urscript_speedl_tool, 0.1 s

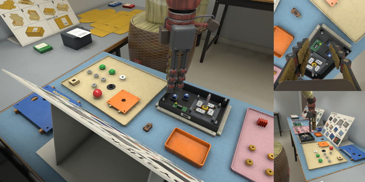R 102 327 416, 1 100 -1, -8 1 100, 49. Camera 457, -1 66 75, 100 1 0

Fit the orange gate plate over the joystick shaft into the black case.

speedl(in_tool([0.266, 0.009, -0.002, 0.02, 0.01, 1.19]), a=5)
rq_move(83)
